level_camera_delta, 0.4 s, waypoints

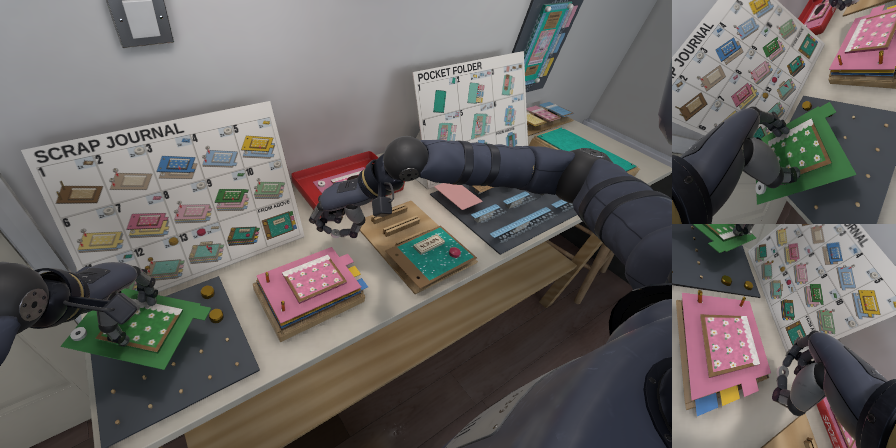R 28 518 510, 0 100 0, -97 0 26, 6, tips 18 31 107, 18 61 108, 6 44 65, -10 42 58, -21 41 53. L -283 504 301, 0 100 0, -8 0 -100, 57, tips 14 -11 125, 24 -81 126, 7 -85 125, -10 -43 56, -22 -41 51. Base. Camera 598, 4 69 72, 100 -6 0

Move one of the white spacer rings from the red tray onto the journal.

R448500417500500500494t500502498i501496498m500500500r500500500l500500500 L500500500500500500485t503470494i498515498m499515497r500500500l500500500 B500500500
